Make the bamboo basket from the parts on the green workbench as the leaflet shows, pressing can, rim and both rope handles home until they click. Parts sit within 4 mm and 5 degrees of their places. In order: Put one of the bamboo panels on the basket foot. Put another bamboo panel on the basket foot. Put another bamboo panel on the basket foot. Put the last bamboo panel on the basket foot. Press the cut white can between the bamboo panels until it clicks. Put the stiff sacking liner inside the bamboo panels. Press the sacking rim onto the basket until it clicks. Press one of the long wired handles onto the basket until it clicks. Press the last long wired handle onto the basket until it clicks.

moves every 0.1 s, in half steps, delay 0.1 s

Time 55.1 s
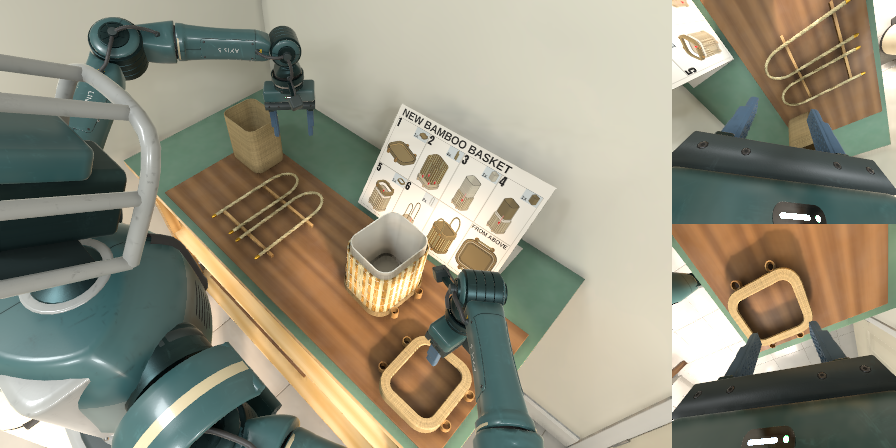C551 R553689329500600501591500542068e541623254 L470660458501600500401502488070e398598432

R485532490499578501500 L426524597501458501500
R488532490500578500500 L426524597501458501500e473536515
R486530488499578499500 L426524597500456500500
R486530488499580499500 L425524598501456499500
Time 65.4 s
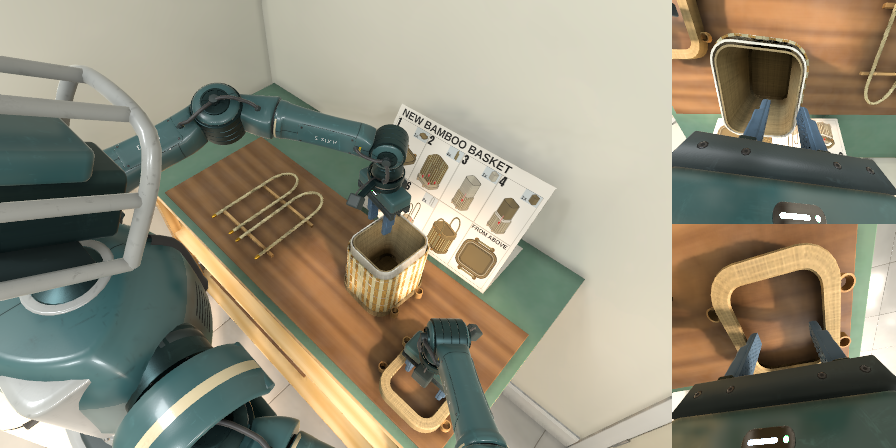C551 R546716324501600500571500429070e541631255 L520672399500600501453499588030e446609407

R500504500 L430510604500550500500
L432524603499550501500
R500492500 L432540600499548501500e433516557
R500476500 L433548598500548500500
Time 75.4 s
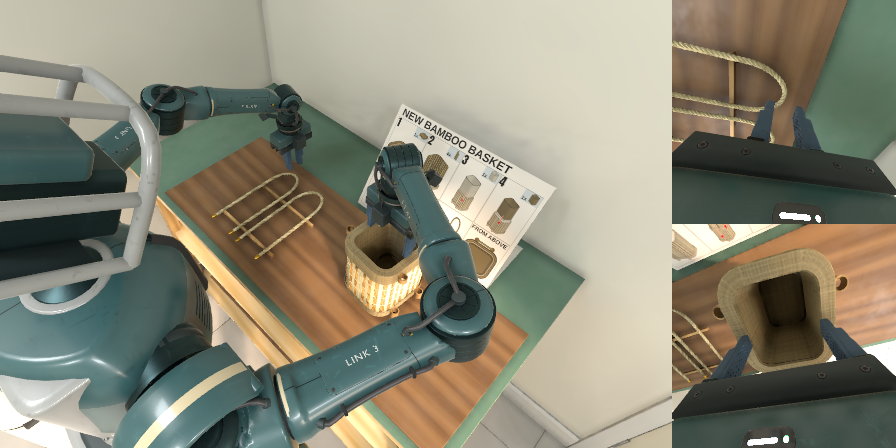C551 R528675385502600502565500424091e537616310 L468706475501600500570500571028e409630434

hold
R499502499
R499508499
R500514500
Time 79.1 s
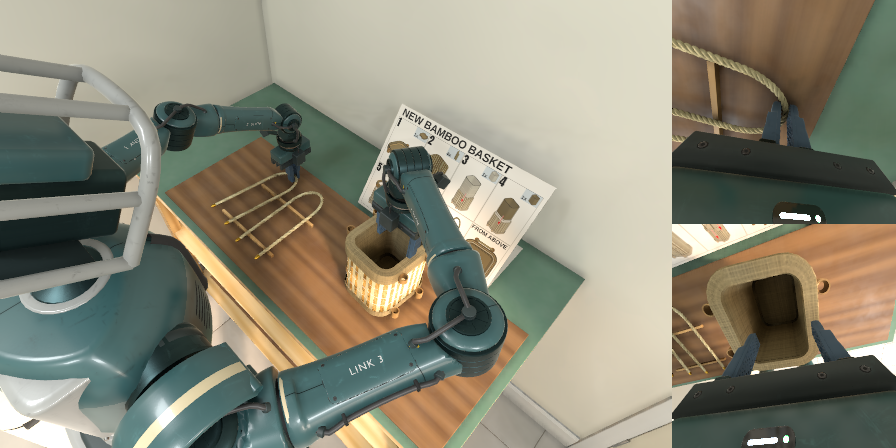C551 R533672379502600502568500427073e539615305 L467721476500600500570500571010e412639431

R577494403500476500500 L500482500
R580496401499476501500 L500466500
R578496402499476501500e507502405 L500456500
R577496401500476500500e501500411 L500460500
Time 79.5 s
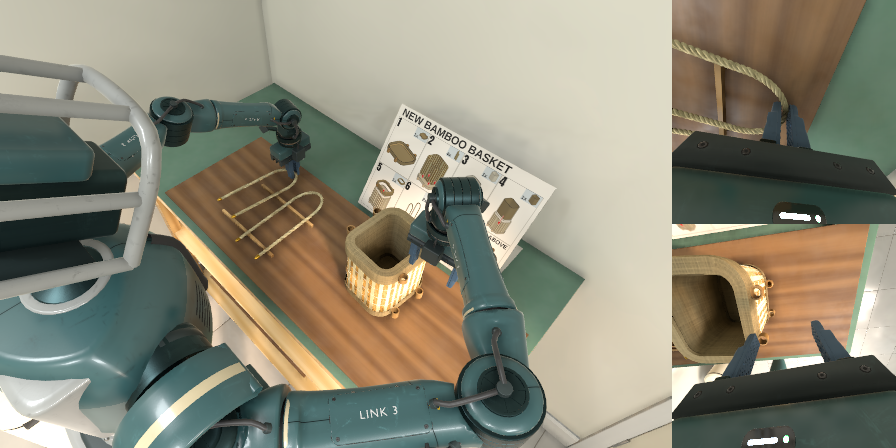C551 R549671359501600502580500440073e544616285 L467716476500600500570500571009e411637432

R577496401500476500500e497504418 L500474500
R578496402499476499500e493508422
R578496402499476499500e489506430
R578496402499476501500
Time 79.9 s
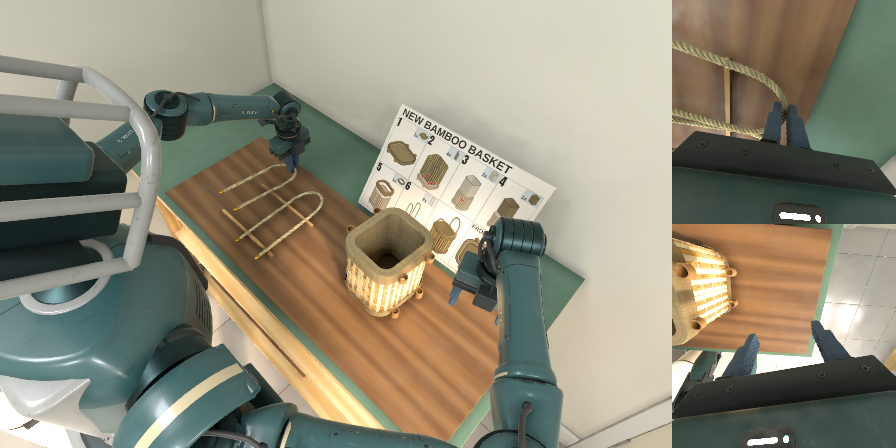C551 R568670335501600502590500457073e543617263 L467712476500600500570500572009e409634433

R580496401499474501500
R578496402499474499500
R575496405499476499500
R569496413500478500500
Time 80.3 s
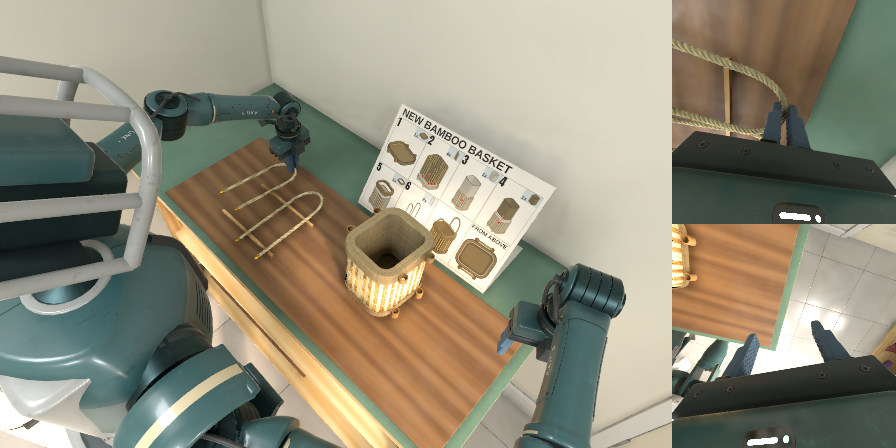C551 R584669314500600502597500475073e540619252 L467712476500600500570500572009e409634433

R553498434500484500500
R534498457499490499500
R518498481
R506500495
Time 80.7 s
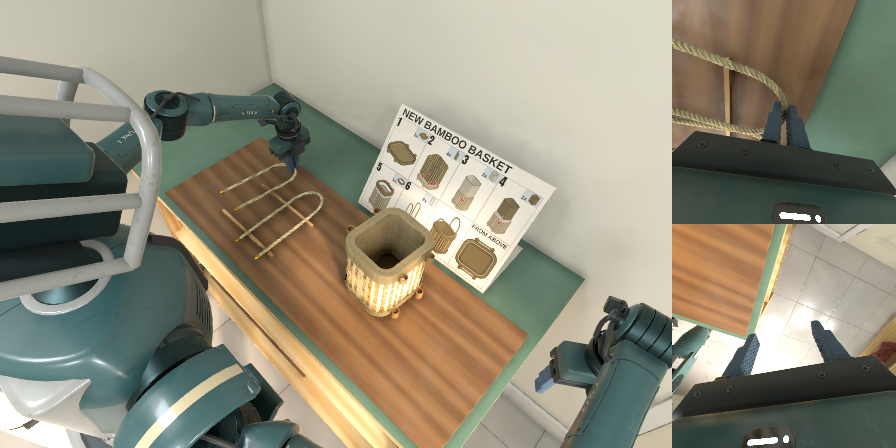C551 R593668304500600501598500483073e539620250 L467712476500600500570500572009e409634433

hold
hold
L506488492503504497500
L515474481504510493500
L528450465509516486500
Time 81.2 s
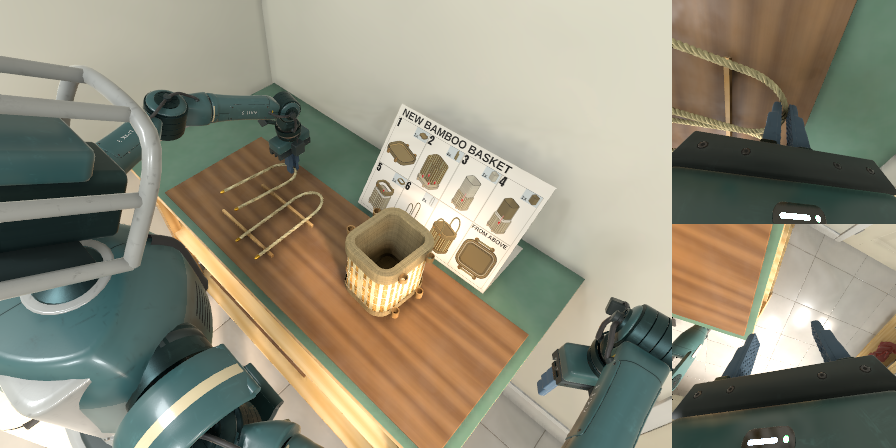C551 R593668304501600501598500483073e539620250 L468710475502600501571498570009e407632434

L540430452512524478500
L547416442512528475500e447444508
L547414439511530473500
R500500500 L550414436511530473500
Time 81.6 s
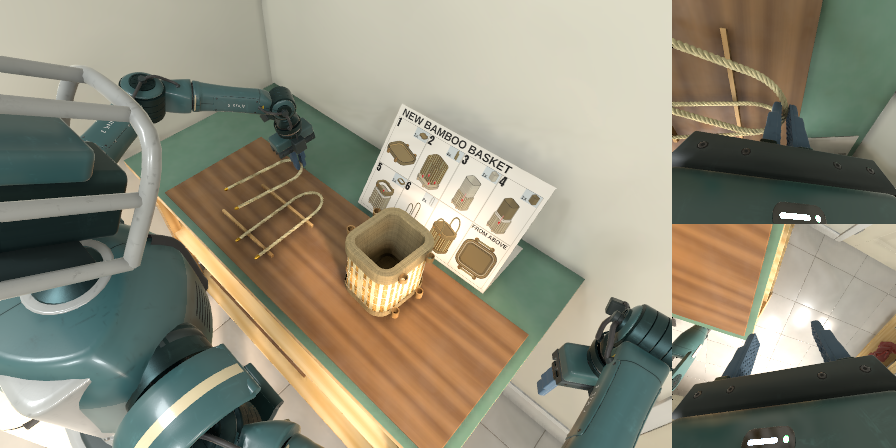C551 R593668304501600501598499483073e539620250 L475698466516598508580482558009e399624436

L550412436511530471500
L550410436508530471500
L550412436507530472500
L552412435505530470500
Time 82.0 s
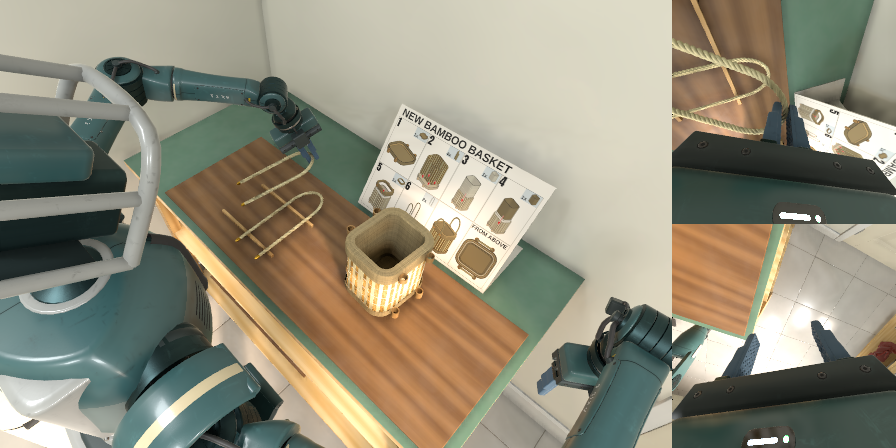C551 R593668304501600501598500483073e539619250 L486679453538592510584461537009e392617437

L550412434504530469500
L549410432501530469500e493486498
L547410434500530470500e500484497
L549408432498530469500
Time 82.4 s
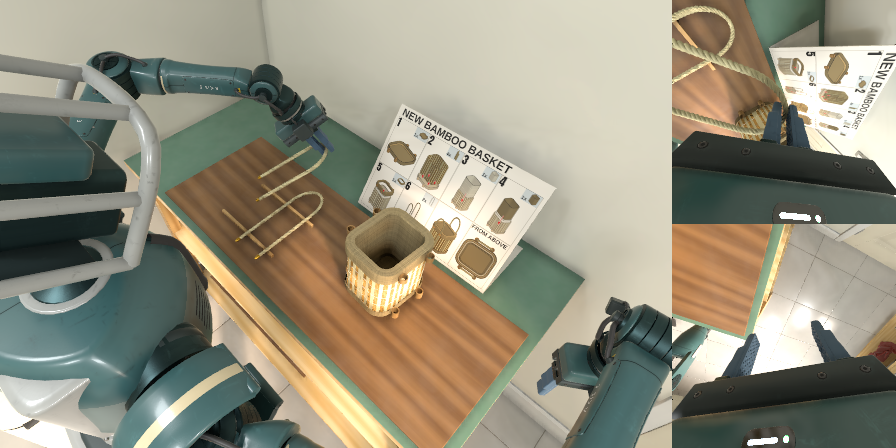C551 R593668304501600501598499483073e539620250 L498657437561579501578439515009e389613436

L549410429497530470500
L547410431495530469500
L547410431494530470500
L546408432491530470500
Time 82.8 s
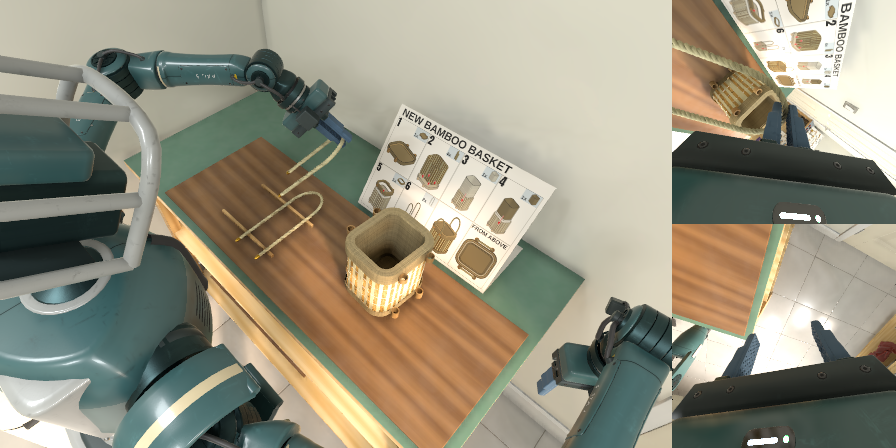C551 R593668304501600501598499483073e539620250 L508638422576563484564423500009e393613436

L546406429491530470500
L543408429488528470500
L545410428487530471500e553512492
L546418424484532471500e563520488
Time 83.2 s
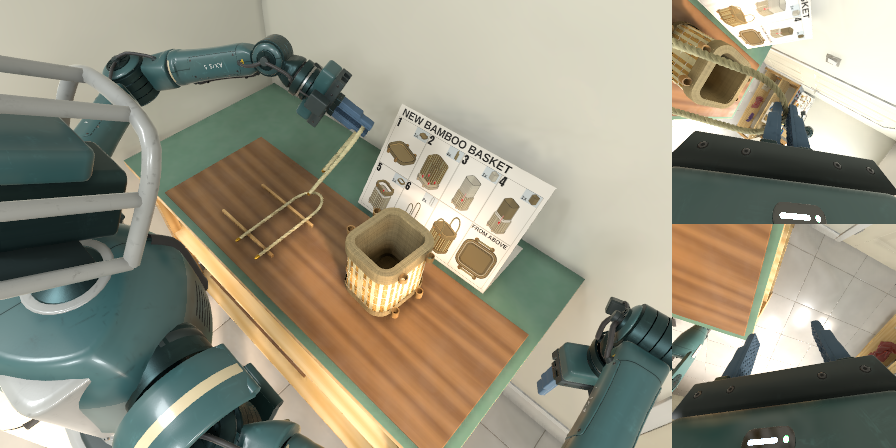C551 R593668304501600501598499483073e539620250 L518618407582544463546411494009e403615435

L548430417481534468500e570536484
L552454410477538467500e586560474
L554472405473540465500
L546492418474534472500
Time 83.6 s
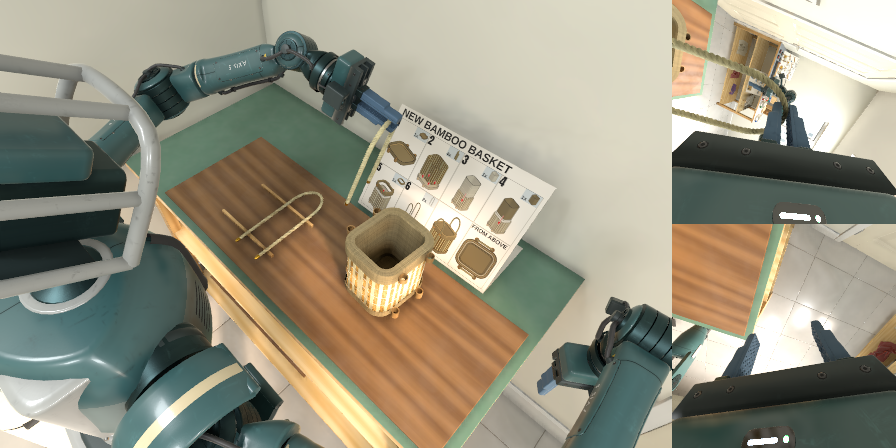C551 R593668304501600501598499483073e539619250 L527606391577522440526403497009e416622432

L533506439481526480500
L517510465489516488500
L506510486495506494500
L502506496
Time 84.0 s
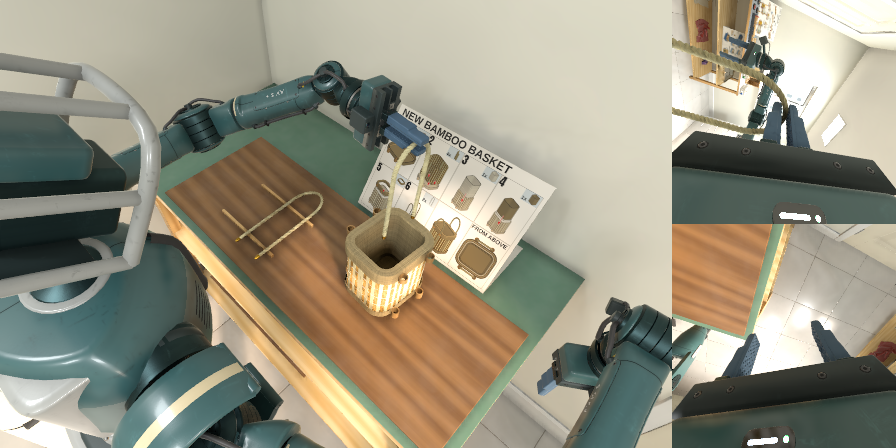C551 R593668304501600501598499483073e539619250 L534606378565501424511401508009e430635423

hold
hold
hold
hold
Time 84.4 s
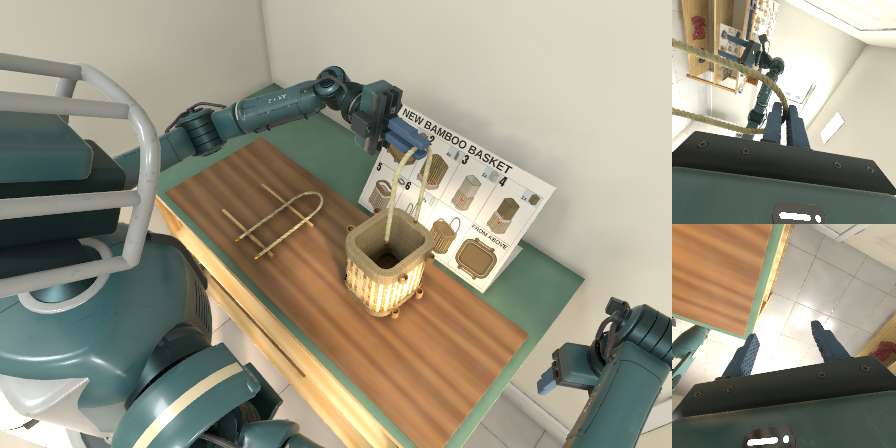C551 R593668304501600501598499483073e539619250 L535607377564500424510401508009e430636423

L513502491
L528504480
L536508469501498501500
L538510470
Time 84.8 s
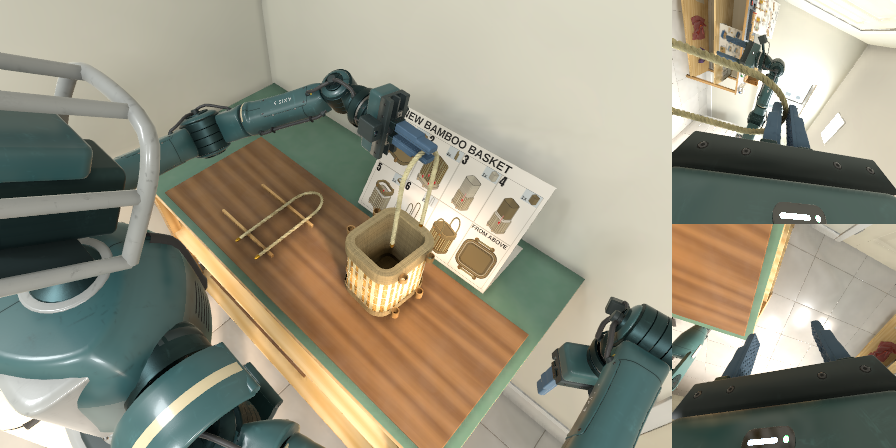C551 R593668304501600501598499483073e539619250 L539608373565501424510401508009e434635420

L531510474
L522512482
L512514492500498500500
L503514497
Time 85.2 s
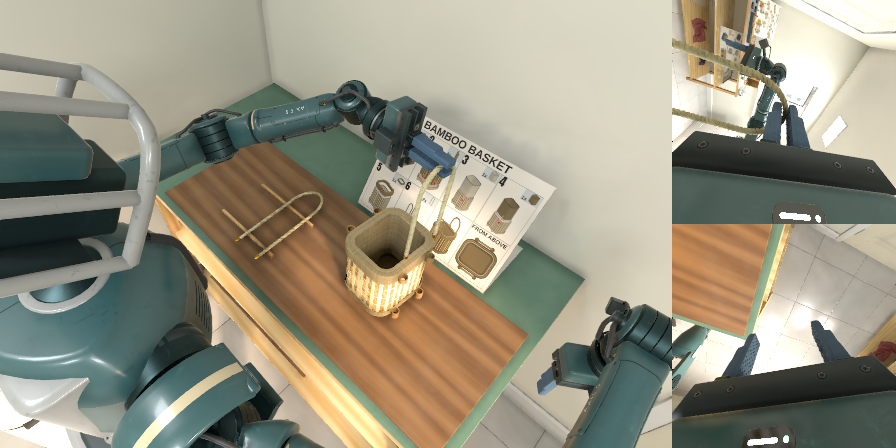C551 R593668304501600501598499483073e539619250 L544610369565501424510401508009e438635417

L499520501
L499526501
L500522500
L500514500
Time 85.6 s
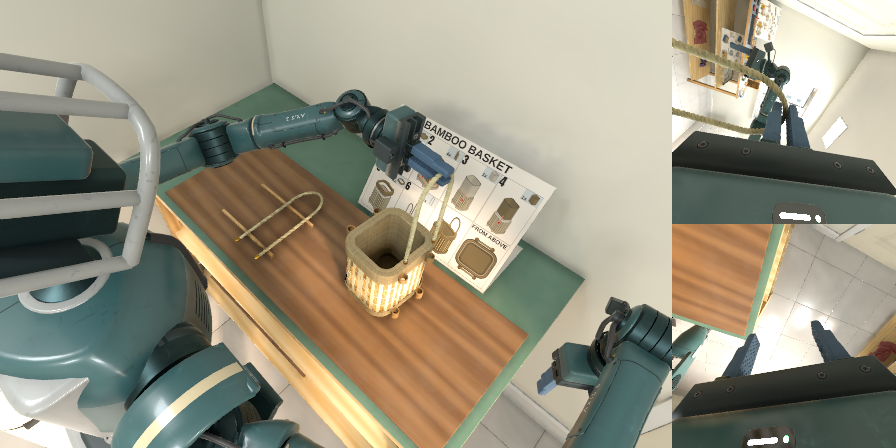C551 R593668304501600501598499483073e539619250 L544615370566501425510401508009e438639416

hold
hold
hold
L500512500
L500530500
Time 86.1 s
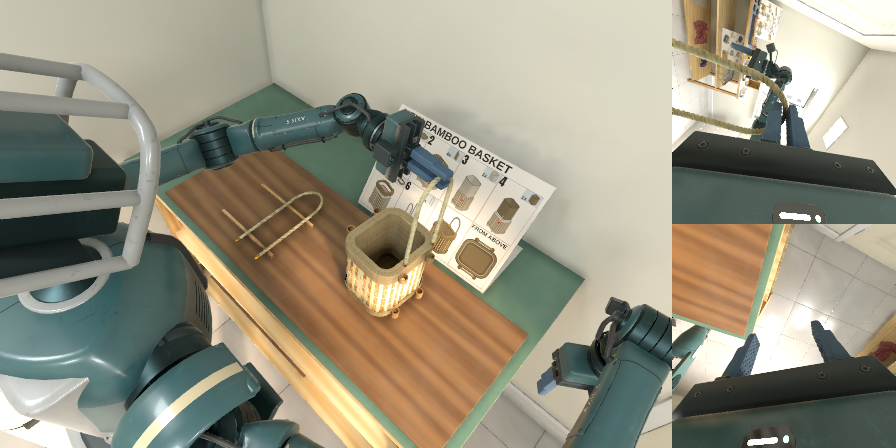C551 R593668304501600501598499483073e539619250 L544616370566501425510401508009e437640416

L500556500
L500574500e490542495
L500588500e490548493
L499590501e489552488
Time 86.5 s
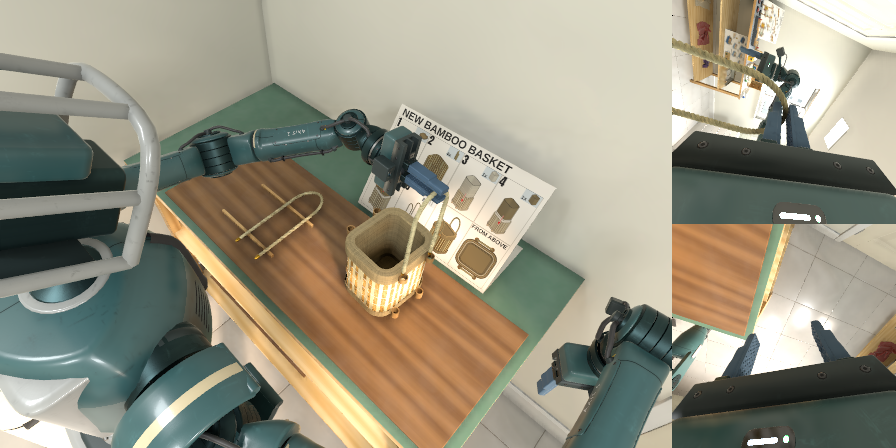C551 R593668304501600501598500483073e539620250 L544629369566501425510401508009e436649415

L500586500e491548484
L500576500e493540484
L499562499e495530489
L500548500e496522490
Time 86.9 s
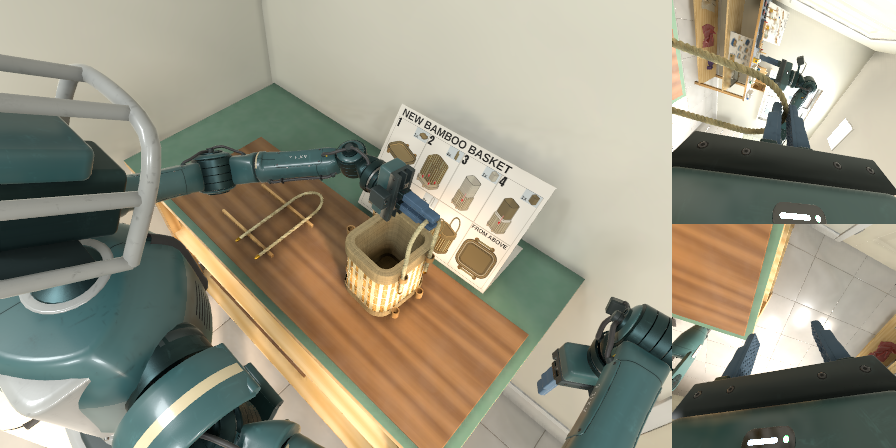C551 R593668304501600501598499483073e539620250 L544646370566501425510401508009e434658412

L500538500e497516491
L500534500e497514491
L500532500e499514493
L499530501e499512493
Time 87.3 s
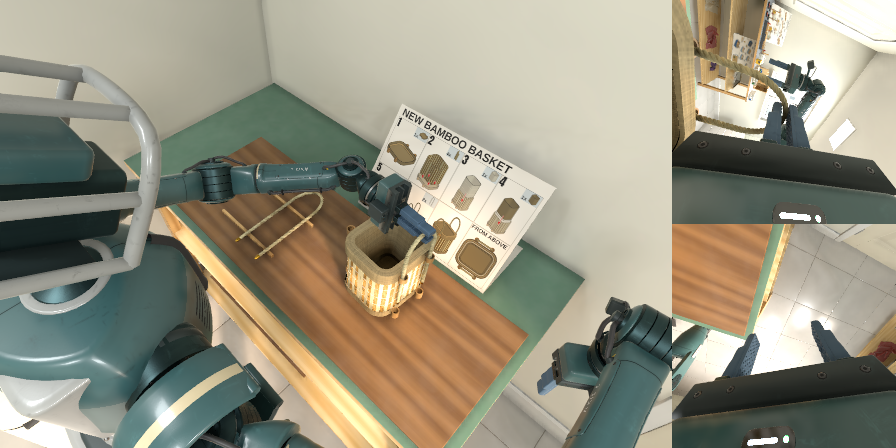C551 R593668304501600501598499483073e539620250 L544653369566500425510401508009e434661410

L499536501e497512494
L499538501e497510497
L499538501e496508498
Le497506500
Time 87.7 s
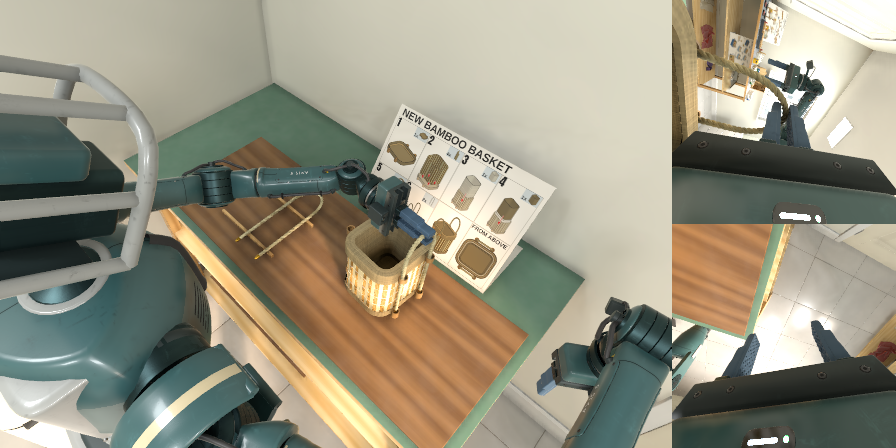C551 R593668304501600501598499483073e539619250 L544654369566498425508401510010e434662409

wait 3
L499532501
L499526501
L499516501
L499504501
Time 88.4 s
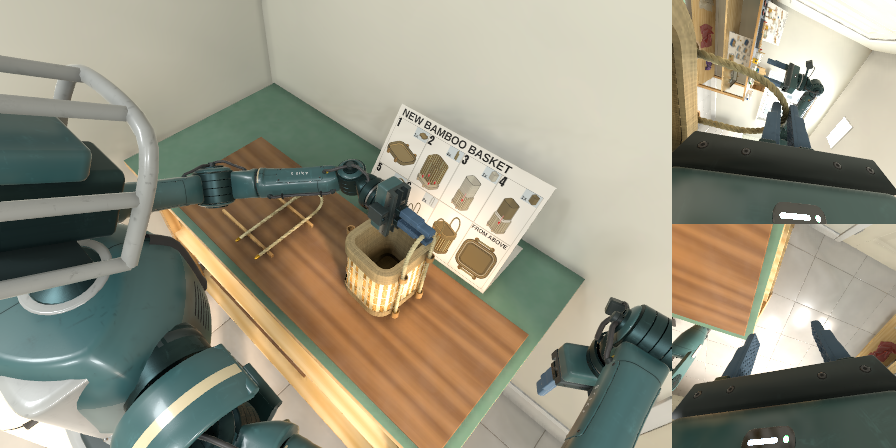C551 R593668304501600501598499483073e539620250 L544654369566498425508401510011e434662409

L499494501
L499486501
L499482501
L500482500
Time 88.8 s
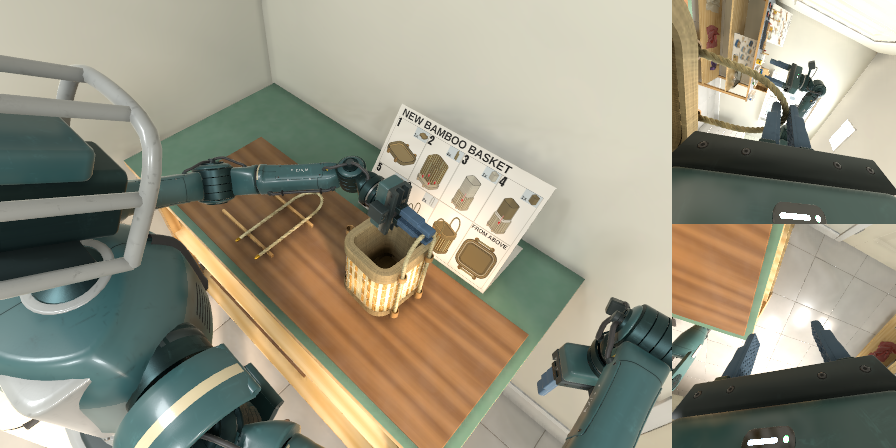C551 R593668304501600501598500483073e539620250 L544653370566501425511401508011e433660411

hold
hold
hold
hold
hold
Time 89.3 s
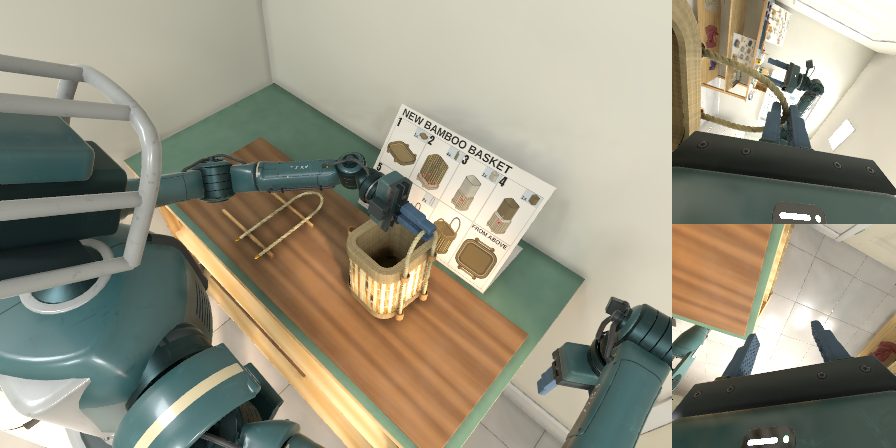C551 R593668304501600501598499483073e539619250 L544651370566501425510401508011e434659411

L499504499
L499510499
L500514500
L500518503
L500514503
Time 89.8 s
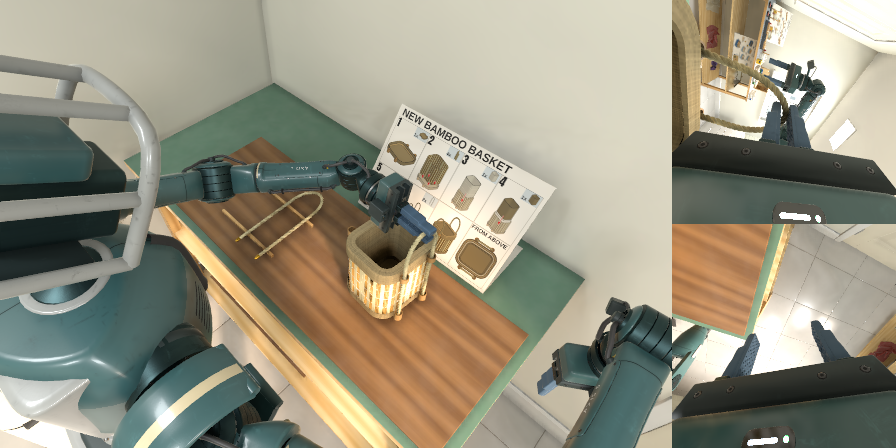C551 R593668304501600501598499483073e539619250 L544653369566502425511401507011e434660410

L499508501499500499511
hold
hold
hold
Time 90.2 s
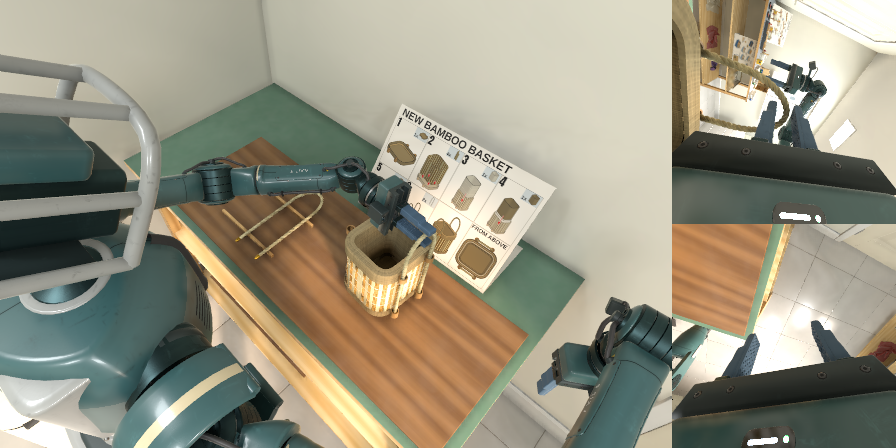C551 R593668304501600501598499483073e539619250 L544654370566501425510401508022e433661410

L499500501500500500505
L493500507
L484500518
L472498537506500503500
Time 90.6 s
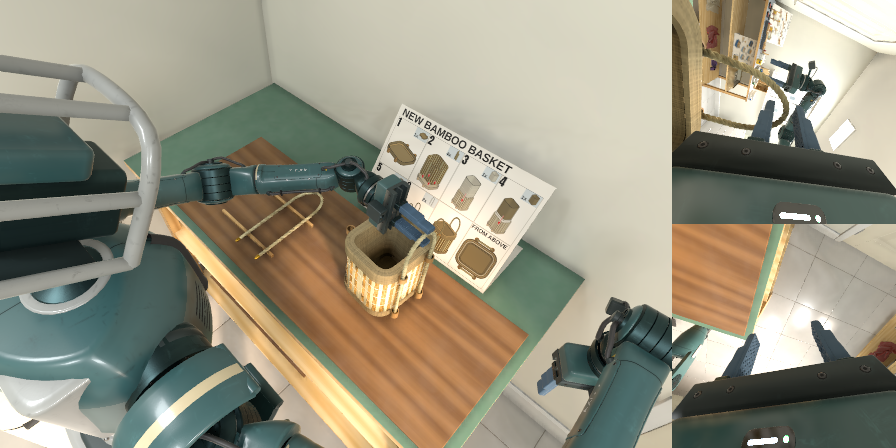C551 R593668304501600501598499483073e539619250 L543654371566501425510401508027e432661411

L459500555511498509500
L448512576522496520500
L442526590533492532500e440434570
L437536603540486539500e437414570
